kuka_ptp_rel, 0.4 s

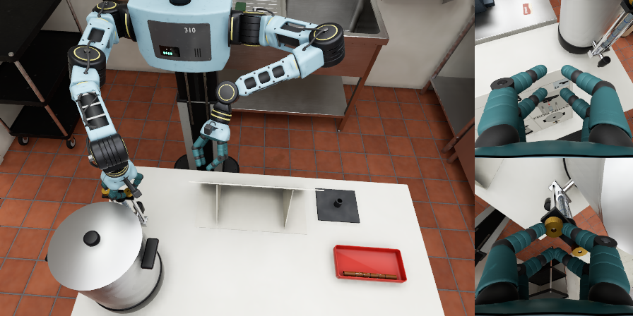R joints 99 1 -106 34 105 -100 74, 587 -106 1202, -14 -16 -98, 74 -67 0, 17, tips 19 -16 130, 19 17 131, -19 5 126, -19 -4 126. L joints 118 53 -126 134 -135 51 -10, 490 117 1198, 66 -25 -71, -35 -94 1, 17, tips 19 17 131, 19 -17 131, -19 -17 131, -19 17 131. Torso joints 899. Base. Camera 1007 219 1984, -57 -1 -82, -5 100 3

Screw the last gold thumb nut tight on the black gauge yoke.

R: PTP_REL {A1 -1.49, A2 4.08, A3 6.00, A4 2.73, A5 2.72, A6 2.11, A7 49.25}
R: GRIP(2.0)
L: PTP_REL {A1 -0.02, A2 -0.06, A3 0.01, A4 -0.05, A5 0.02, A6 -0.01, A7 0.01}
L: GRIP(17.5)
